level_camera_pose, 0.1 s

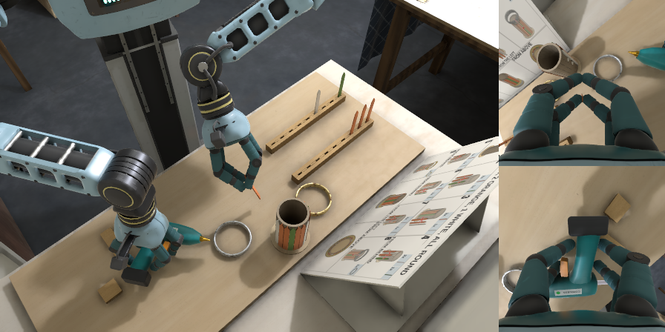R -207 701 292, -8 99 -11, -97 -6 22, 30, tips 19 -17 131, 19 29 131, -19 26 131, -19 -38 131. L -27 629 408, 30 81 -50, -95 28 -12, 0, tips 19 7 130, 19 -6 130, -19 -6 131, -19 8 131. Base. Camera 777, -2 82 57, 100 3 0
R448675323492599489403494522030t500500500i500500500m500500500r500500500 L493657352530581450405528488000t500500500i500500500m500500500r500500500 B500500500

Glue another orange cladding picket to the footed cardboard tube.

R448675323492599489403494522014t500505498i502494499m502492498r500508500 L491658351532580450405529485000t500498499i500504498m500504498r500496498
